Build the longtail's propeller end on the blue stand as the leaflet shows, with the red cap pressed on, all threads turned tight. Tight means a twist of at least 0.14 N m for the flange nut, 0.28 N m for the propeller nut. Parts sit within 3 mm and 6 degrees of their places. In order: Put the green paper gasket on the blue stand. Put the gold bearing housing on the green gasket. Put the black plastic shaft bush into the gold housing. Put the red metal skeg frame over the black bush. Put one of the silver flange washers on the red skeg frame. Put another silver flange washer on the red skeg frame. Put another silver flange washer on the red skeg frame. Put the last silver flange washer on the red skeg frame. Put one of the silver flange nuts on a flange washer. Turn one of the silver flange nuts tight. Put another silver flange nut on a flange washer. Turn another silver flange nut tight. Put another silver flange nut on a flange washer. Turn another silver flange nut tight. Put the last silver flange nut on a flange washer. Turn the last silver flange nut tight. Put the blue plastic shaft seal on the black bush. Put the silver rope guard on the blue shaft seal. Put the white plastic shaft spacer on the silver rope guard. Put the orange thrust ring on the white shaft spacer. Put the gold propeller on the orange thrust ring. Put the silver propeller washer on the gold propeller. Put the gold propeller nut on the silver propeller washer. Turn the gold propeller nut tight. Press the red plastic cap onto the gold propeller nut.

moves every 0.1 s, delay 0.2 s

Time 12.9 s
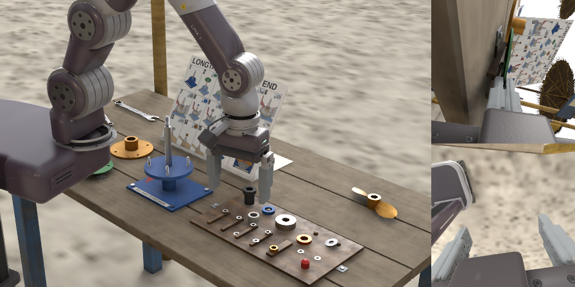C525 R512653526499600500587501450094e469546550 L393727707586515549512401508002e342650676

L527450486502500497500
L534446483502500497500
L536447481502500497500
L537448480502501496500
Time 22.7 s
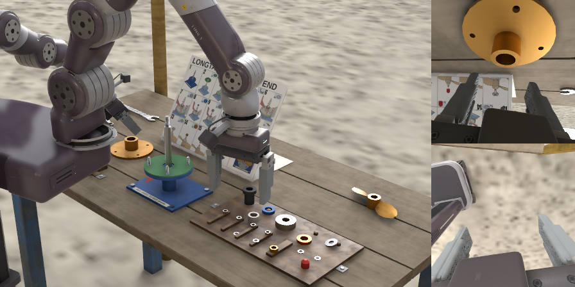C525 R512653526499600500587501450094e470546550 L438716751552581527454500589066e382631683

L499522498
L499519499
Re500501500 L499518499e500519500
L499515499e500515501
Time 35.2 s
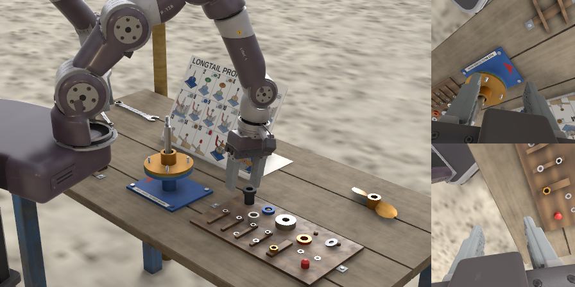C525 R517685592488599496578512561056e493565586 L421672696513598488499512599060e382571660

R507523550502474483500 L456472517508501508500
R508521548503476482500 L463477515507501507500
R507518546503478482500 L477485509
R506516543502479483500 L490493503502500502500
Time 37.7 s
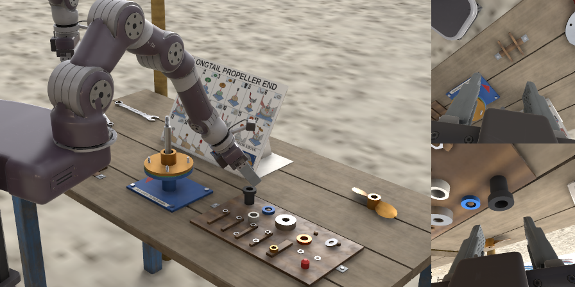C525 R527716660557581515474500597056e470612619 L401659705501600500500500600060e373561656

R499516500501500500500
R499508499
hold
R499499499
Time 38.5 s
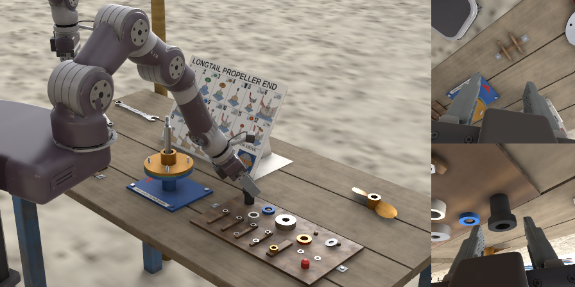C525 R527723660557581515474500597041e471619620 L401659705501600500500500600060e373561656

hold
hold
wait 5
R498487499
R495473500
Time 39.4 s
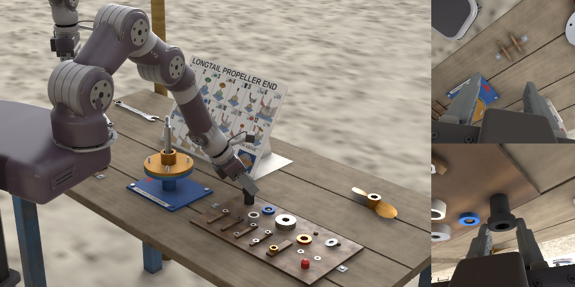C525 R527723660557581515474500597036e471619620 L401659705501600500500500600060e373561656

R486459505500498500500
R475450509500496500500
R469446511499495500500
R468447511499495500500
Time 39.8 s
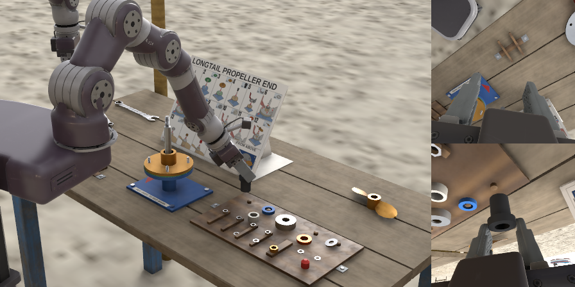C525 R522708662556581518471499596036e466604619 L401659705500600500500500600060e373561656

R468448511500495500500
R468448511500495500500
R467449512499494501500
R465451513499494501500
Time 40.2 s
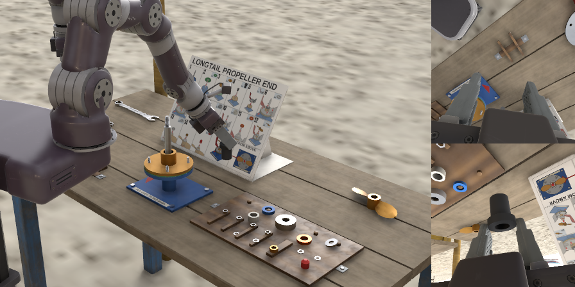C525 R508686667555580522464500593036e457584617 L401659705501600500500500600060e373561656

R461454514500495500500
R457458515500495500500
R451468517500495500500
R448479519500495501500
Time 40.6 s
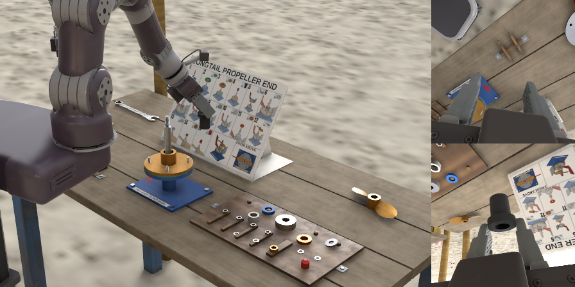C525 R492667674554580526456500590036e447569614 L401659705501600500500500600060e373561656

R451494518500495501500
R459505515499496501500
R476506508500497500500
R491502502
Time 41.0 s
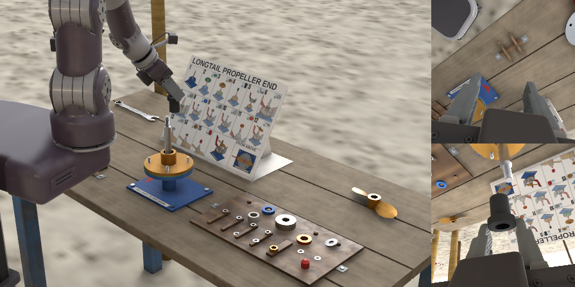C525 R471663682552581529450501587036e438567616 L401659705501600500500500600060e373561656

R499499499
hold
hold
hold
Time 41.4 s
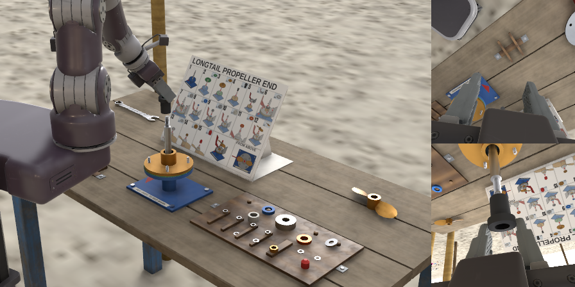C525 R470664682551581530450500586036e437567616 L401659705501600500500500600060e373561656

R501508500499500500500
R501518500
R501522500
R500521500
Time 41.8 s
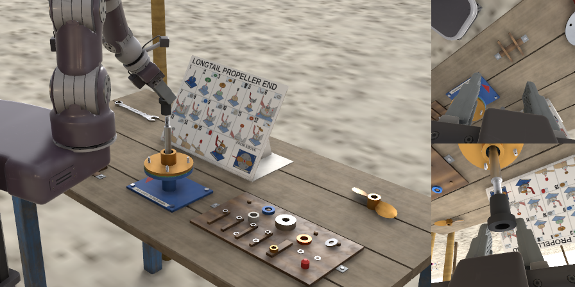C525 R471668682551581529450501586036e437570618 L401659705501600500500500600060e373561656

R500517498
R500511498
R500505498
hold
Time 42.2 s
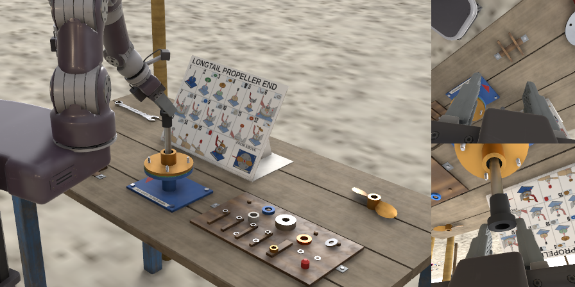C525 R471675682551581529450501586036e437575621 L401659705501600500500500600060e373561656

hold
hold
R500516499
R500533499
R500540499
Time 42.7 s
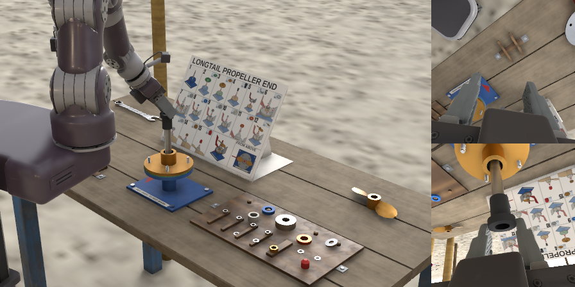C525 R471678682551581529450501586036e438577622 L401659705501600500500500600060e373561656

R500537499
R499523499e500523503 Le500499501
R499508499
hold
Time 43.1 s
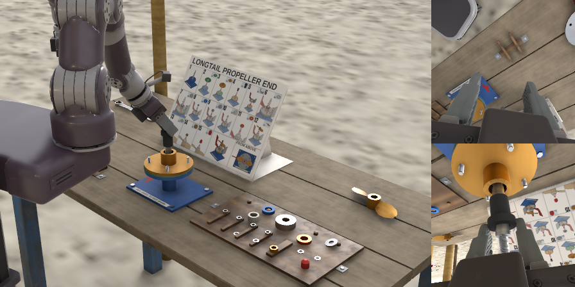C525 R471692682551581528450501586035e438589626 L401659705501600500500500600060e373561656

hold
R500503499
R500507499
R500507499
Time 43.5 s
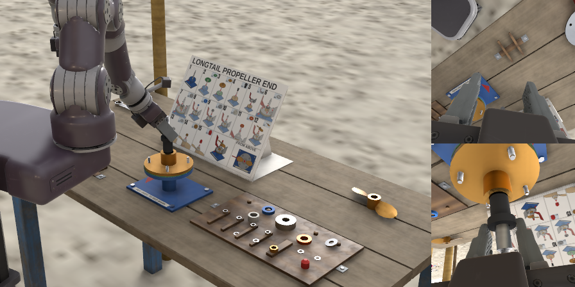C525 R471693682551581529450501586035e438590625 L401659705501600500500500600060e373561656

R500505499
R500508499
R500510499
hold
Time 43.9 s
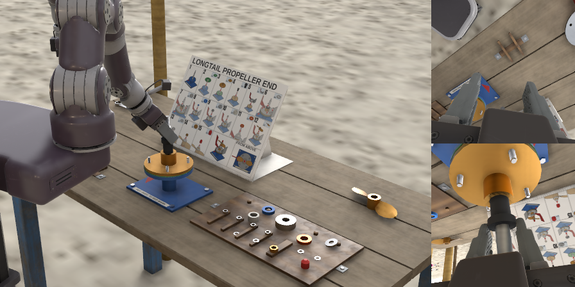C525 R471695682552580530450501586035e438591626 L401659705501600500500500600060e373561656

R500510500
hold
hold
R500506499
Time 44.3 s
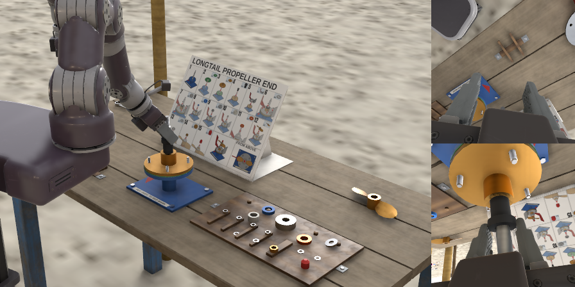C525 R471695682552580530449501586035e438592626 L401659705501600500500500600060e373561656

R500504499499501501500
R499501499
R499500499499500501500
R500500499 L500499499
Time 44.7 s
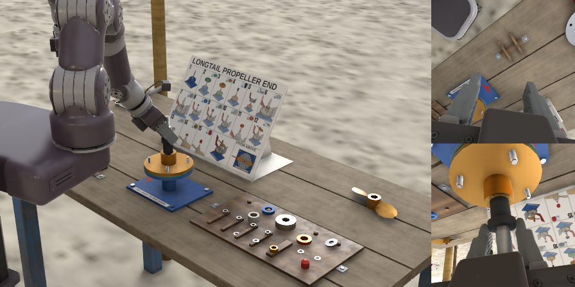C525 R471695682552580529450501587034e438592626 L401659705501600500500500600060e373561656

R500501498
R501502499499500500500
hold
R501502500
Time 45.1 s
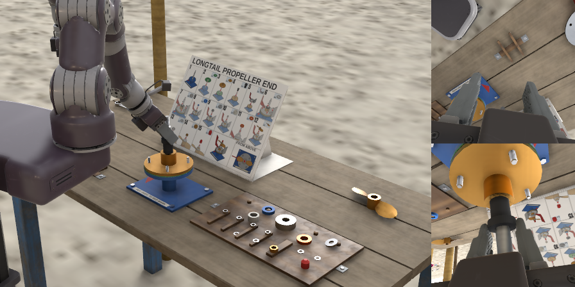C525 R471695682552581529450501587034e438592626 L401659705501600500500500600060e373561656

R500502500
hold
R499502501
hold
R499502500
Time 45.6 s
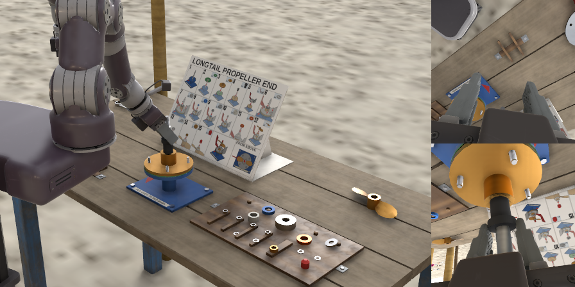C525 R471695682552581528450502587034e438592626 L401659705501600500500500600060e374561656

R498502500
R498502499
hold
R499502498
hold
R500502498
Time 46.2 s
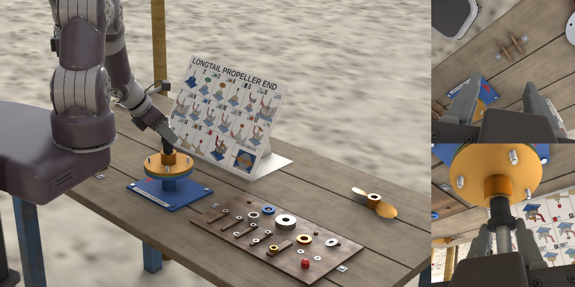C525 R471695682552580528450502587034e438592626 L401659705501600500500500600060e373561656

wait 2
R500501499
R499501499
R499503499
R500505499
R500508499
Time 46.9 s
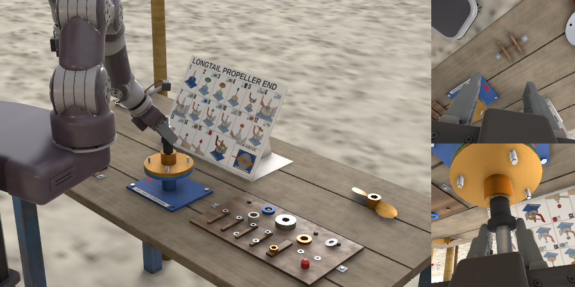C525 R471695682552580528450502587034e438592626 L401659705501600500500500600060e373561656

R500510500
hold
hold
hold
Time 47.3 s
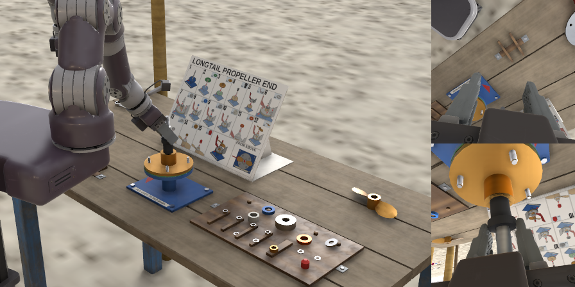C525 R471695682553580528450502587034e438592627 L401659705501600500500500600060e374561656

hold
R500505499499499501524
R499501499
R499500499
R499501499499500501500
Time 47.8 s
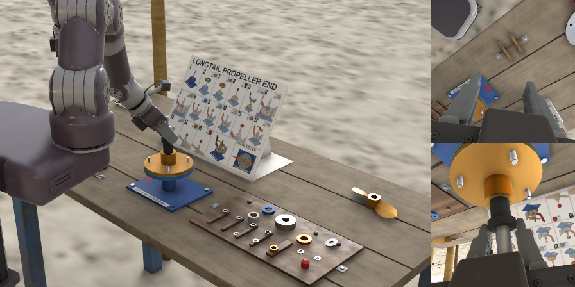C525 R471695682552580528450502587034e438592626 L401659705501600500500500600060e373561656

R499509499
R499519499500499501500
R501525500
R501523500
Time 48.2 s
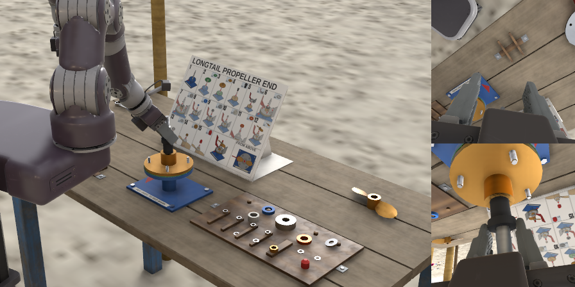C525 R471698682552581528450502587058e438595627 L401659705501600500500500600060e373561656

R500522499
R499520498
R499512498501500501500
hold
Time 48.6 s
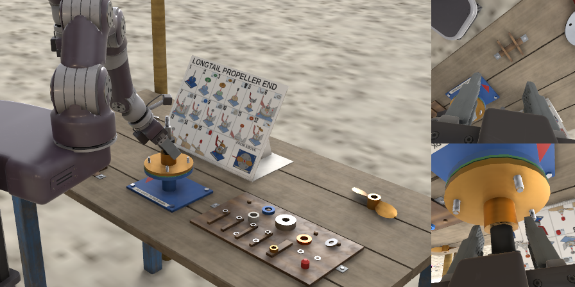C525 R471708682551581528449502586058e438603629 L401659705501600500500500600060e373561656

hold
R501499499500499500460
R501499499500500500460
R500499499500500500460
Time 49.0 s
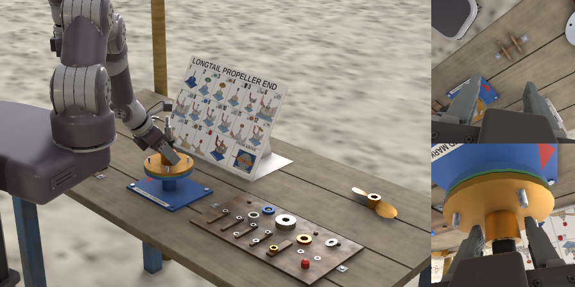C525 R471710682551581529449501586058e438604629 L401659705501600500500500600060e373561656

R500499499500500500490
R500499499500500500490
R500499499500500500490
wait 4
R499497499
R499496498
R499497499
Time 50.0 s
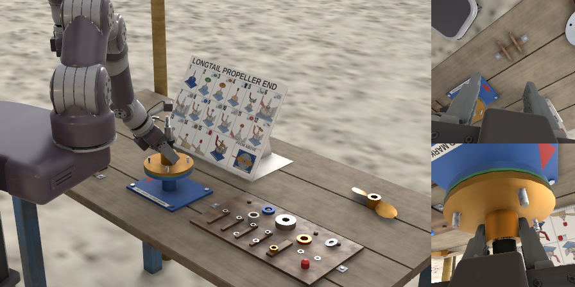C525 R471710682551581529449501586042e438604629 L401659705501600500500500600060e373561656

R499499499
hold
hold
hold
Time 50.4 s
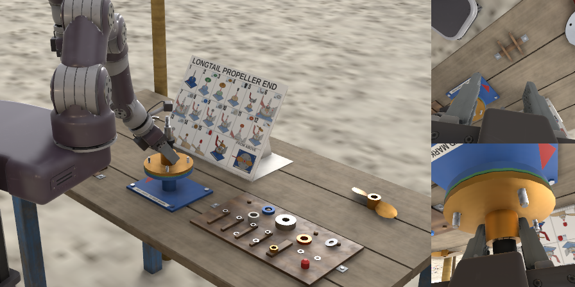C525 R471710682550581529449501586042e438604629 L401659705501600500500500600060e373561656

R500499499500500500512
hold
R500500498
hold
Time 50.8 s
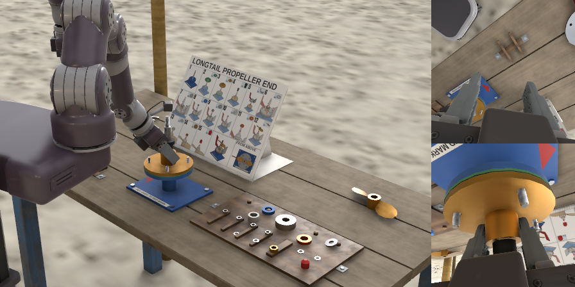C525 R471710682550581529449501586054e438604629 L401659705501600500500500600060e373561656

R500494499
R500485499
R499478499
R499475498
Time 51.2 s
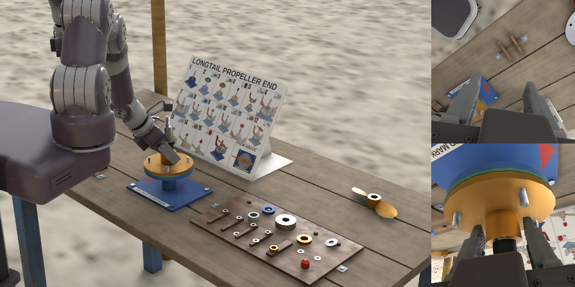C525 R471707682550581529449501586054e438601629 L401659705501600500500500600060e373561656

R499475499
R500475499
R500481499
R500491499500500500500
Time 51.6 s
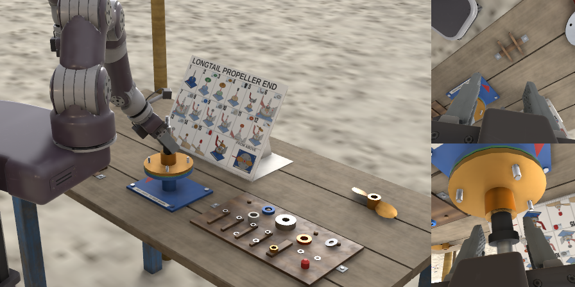C525 R471697682550581529449501586054e438592626 L401659705501600500500500600060e373561656

hold
hold
hold
R500499498500500500460
R500499498500500500460
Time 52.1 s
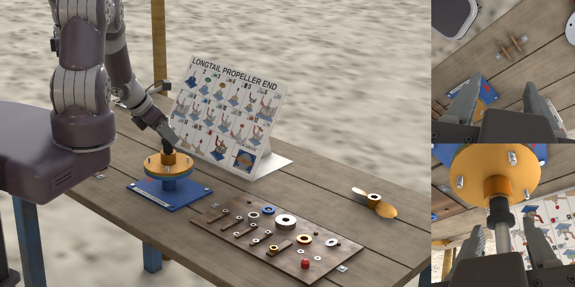C525 R471695682550581529449501586054e438591626 L401659705501600500500500600060e373561656

R500499499501500500460
R500499500501500500490
R500499500500500500490
R500499500500500500490
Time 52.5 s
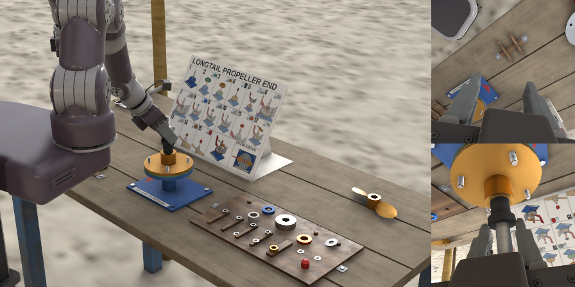C525 R471695682550581529449501586034e438591626 L401659705501600500500500600060e373561656

hold
hold
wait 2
R499499499500500498500
R498498499499500496500
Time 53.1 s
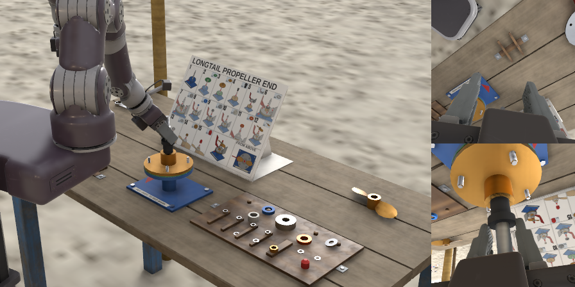C525 R471695682550581529449501586034e438591626 L401659705501600500500500600060e373561656

R498497499
hold
R499499499
R499501499
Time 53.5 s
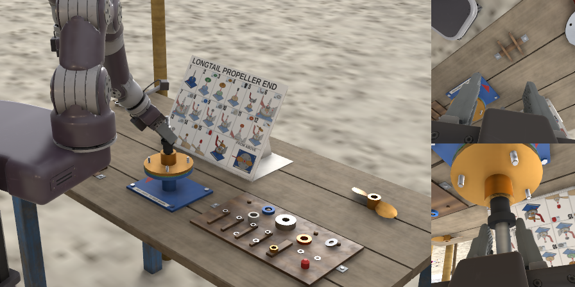C525 R470695682553580528449504586034e437591626 L401659705501600500500500600060e373561656

R500504500
R500506500
R500507500
hold
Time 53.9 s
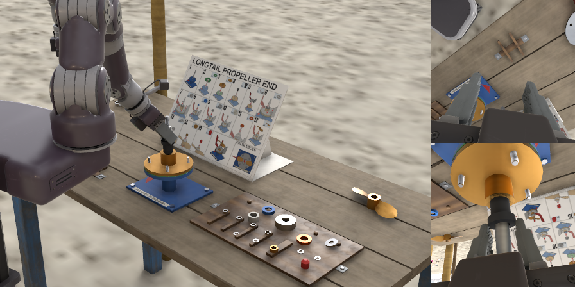C525 R470695682554579528449504586034e437592627 L401659705501600500500500600060e373561656

hold
R500511500
R500516500
R501520500
R501522500
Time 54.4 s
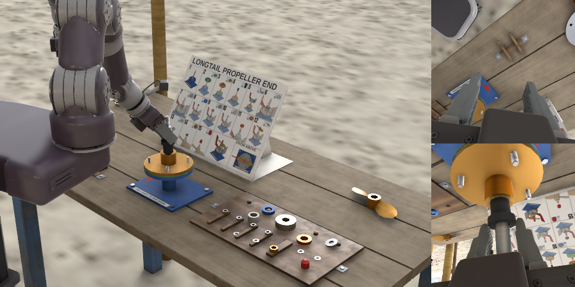C525 R470696682555579529449504586034e437593627 L401659704501600500500500600060e374561656

R501524500
R502524500498499502500
R502520500
hold
